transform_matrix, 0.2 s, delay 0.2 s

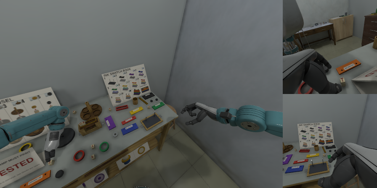R 408 -235 249, 0 67 -74, 100 0 0, 34, tips 15 13 125, 15 80 125, 6 44 74. L 307 478 92, -24 43 -87, 88 48 0, 34, tips 15 -13 124, 15 -80 126, 6 -44 74. Base. Camera 122 -2 654, 76 -2 -65, -2 -100 0
right matrix: 0.007 1.000 -0.001 0.408 0.744 -0.004 0.668 -0.235 0.668 -0.005 -0.744 0.249; gripper: 0.034; thumb: 0.015 0.013 0.125; index: 0.015 0.080 0.125; middle: 0.006 0.044 0.074
left matrix: -0.414 0.879 -0.238 0.307 0.764 0.478 0.433 0.478 0.494 -0.002 -0.869 0.092; gripper: 0.034; thumb: 0.015 -0.013 0.124; index: 0.015 -0.080 0.126; middle: 0.006 -0.044 0.074
base: 0.000 0.000 0.000

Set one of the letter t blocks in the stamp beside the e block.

right matrix: 0.007 1.000 -0.001 0.408 0.744 -0.005 0.669 -0.235 0.669 -0.005 -0.744 0.249; index: 0.015 0.080 0.126; middle: 0.007 0.044 0.074
left matrix: -0.253 0.955 -0.153 0.306 0.827 0.295 0.478 0.483 0.502 -0.005 -0.865 0.067; index: 0.015 -0.079 0.126
